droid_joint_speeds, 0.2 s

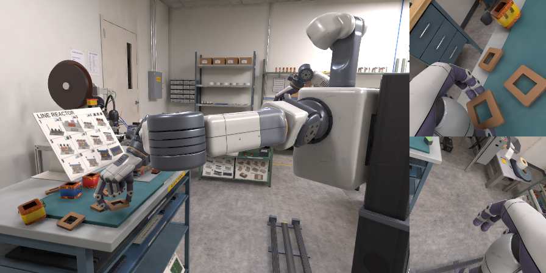R joints 100 81 -68 118 84 -88 37, 467 -368 1125, 0 -1 -100, 100 0 0, 66, tips 15 6 125, 24 87 126, 6 87 126, -9 40 66, -21 39 60. L joints 20 89 -27 115 52 -100 114, 406 550 914, 1 0 -100, -1 -100 0, 51, tips 15 -11 124, 24 -76 126, 7 -77 125, -10 -41 60, -22 -41 55. Torso joints 649. Base. Camera -257 814 1223, 73 -66 -18, -66 -75 2

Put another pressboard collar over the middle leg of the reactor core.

[0.00, 0.01, 0.00, 0.01, 0.01, 0.00, 0.00, 0.31, 0.000, 0.000, 0.000, 0.000, 0.000, 0.000, 0.000, 0.000, 0.000, 0.000, 0.000, 0.000, 0.000, 0.000, 0.000, 0.50, -0.73, 0.04, 0.12, -0.48, -0.50, -0.73, 0.62, 0.000, 0.000, 0.000, 0.000, 0.000, 0.000, 0.000, 0.000, 0.000, 0.000, 0.000, 0.000, 0.000, 0.000, 0.000, 0.000, 0.000, 0.000, 0.00]
